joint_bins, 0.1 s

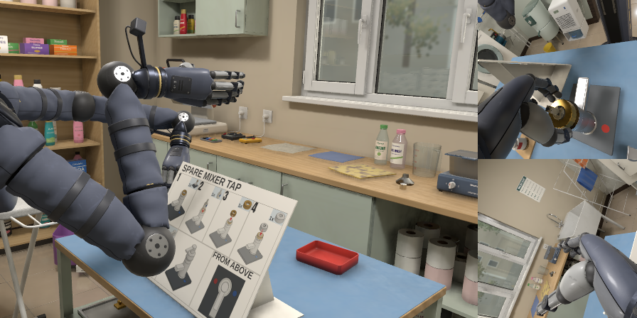R joints 45 16 -21 142 -3 -95 127, 522 -143 504, 79 60 11, 61 -78 -17, 96, tips 15 -12 123, 21 106 124, 4 106 125, -13 107 122, -28 104 102. L joints 83 35 -92 63 124 -88 -100, 557 195 146, 0 0 -100, 57 82 0, 56, tips 15 -12 125, 24 -82 126, 7 -82 126, -10 -40 66, -21 -39 60. Torso joints 737. Base. Camera 66 -1023 527, 50 84 -21, 86 -50 3

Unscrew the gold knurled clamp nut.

128 128 128 128 128 128 128 255 128 128 128 128 128 128 128 128 128 128 128 128 128 128 128 128 128 128 128 128 128 128 143 128 125 128 128 130 128 128 130 128 128 128 128 128 128 128 128 128 128 128
